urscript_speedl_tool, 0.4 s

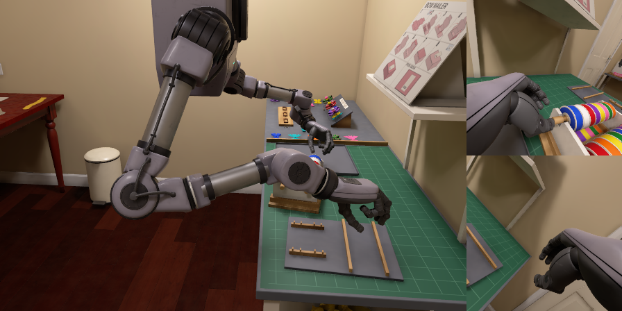R 293 453 736, 42 91 -4, 90 -41 17, 30, tips 15 24 124, 22 69 125, 5 69 126, -11 40 66, -27 38 59. L 330 553 1420, -22 62 -75, -93 10 36, 28, tips 15 -25 124, 22 -68 125, 5 -68 125, -11 -40 66, -27 -38 59. Base. Camera 670, 0 38 93, 100 0 0

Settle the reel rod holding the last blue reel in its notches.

speedl(in_tool([0.000, 0.000, 0.000, 0.00, 0.00, 0.00]), a=5) # right
rq_move(177) # right
set_thumb([0.000, 0.000, 0.000]) # right
set_index([0.000, 0.000, 0.000]) # right
set_middle([0.000, 0.000, 0.000]) # right
set_ring([0.000, 0.000, 0.000]) # right
set_little([0.000, 0.000, 0.000]) # right
speedl(in_tool([-0.036, 0.029, -0.004, 0.27, 0.38, 0.20]), a=5) # left
rq_move(183) # left
set_thumb([0.000, 0.000, 0.000]) # left
set_index([0.000, 0.000, 0.000]) # left
set_middle([0.000, 0.000, 0.000]) # left
set_ring([0.000, 0.000, 0.000]) # left
set_little([0.000, 0.000, 0.000]) # left
set_base([0.000, 0.000, 0.000])
